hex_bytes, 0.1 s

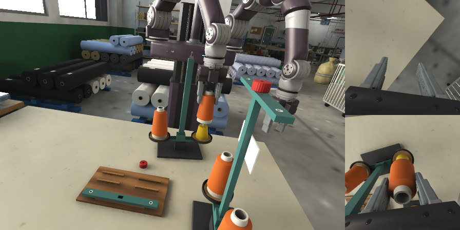R 154 230 661, 3 100 0, 100 -3 -3, 51. L 421 310 640, -1 100 0, 96 1 28, 60. Base. Camera 460, 4 42 91, 99 -10 0

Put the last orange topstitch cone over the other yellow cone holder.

8027FC8668008008008F48008008008008008005D7800800800
